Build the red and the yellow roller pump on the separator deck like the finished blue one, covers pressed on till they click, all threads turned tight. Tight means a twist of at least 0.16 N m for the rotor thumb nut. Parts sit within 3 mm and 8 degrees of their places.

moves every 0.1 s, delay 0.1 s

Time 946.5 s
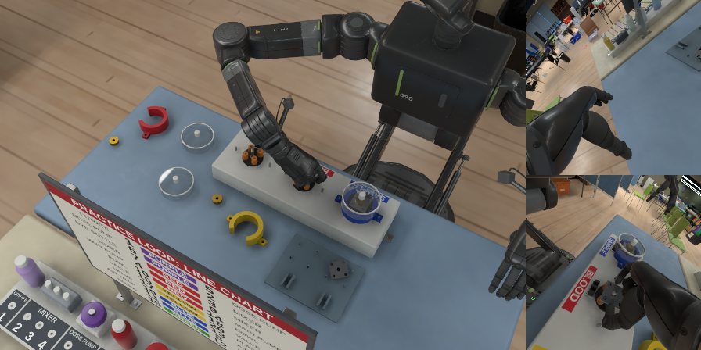C555 R528780449509598515586500449028t516518607i517575608m506545562r490543556l478542551e481735525 L630757372500600500553500585096t515512623i521394624m504394625r487393622l472396602e718728410

Rm500500506r500499504l501498505
Rm500500506l500499503
Rm500499505r500500502l500500503
R500495501m500499504l500500502
R500490501r500500502
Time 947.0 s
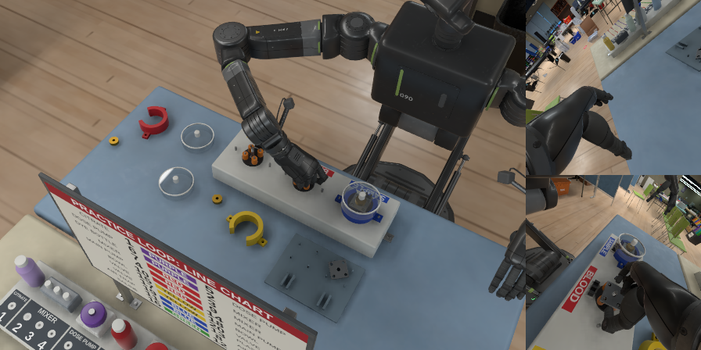C555 R528780449509598515586500449033t515514609i516579610m506544572r490541562l478540557e481735525 L630757372500600500553500585096t515512623i521394624m504394625r487393622l472396602e718728410

R500489501r500500502
Rr500500502l500500501
R500497501501500500500r500500502
R500499501
Rr500499501l501499501
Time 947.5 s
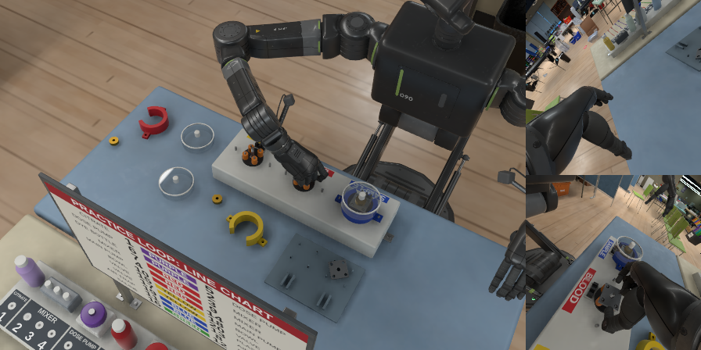C555 R528777449509598516586500449033t515514609i516579610m506544574r490541565l478540559e481734525 L630757372500600500553500585096t515512623i521394624m504394625r487393622l472396602e718728410

hold
hold
R501499500
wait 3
Rt500500501i500502502m500500501
Rt501495508i501508510m500501514
